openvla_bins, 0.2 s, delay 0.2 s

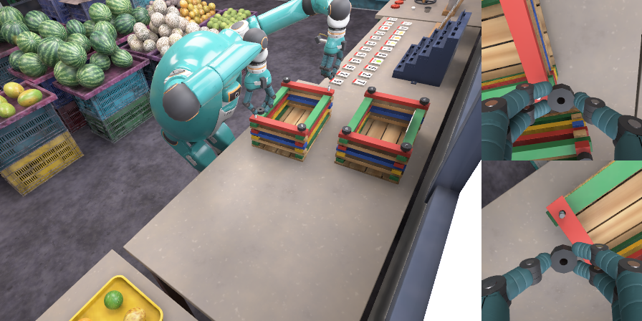R 65 -177 1022, 10 72 69, 89 -38 26, 21, tips 0 -19 145, 12 19 146, -12 19 146. L 353 -340 1156, 10 71 70, 73 -53 43, 22, tips 0 21 145, 12 -18 146, -12 -19 147. Base. Camera 1585, -10 -71 -69

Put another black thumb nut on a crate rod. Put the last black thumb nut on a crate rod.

127 124 130 128 123 121 11 128 127 128 128 128 128 128 128 128 129 132 119 124 106 106 13 128 126 127 128 130 127 128 129 127 128 128 128
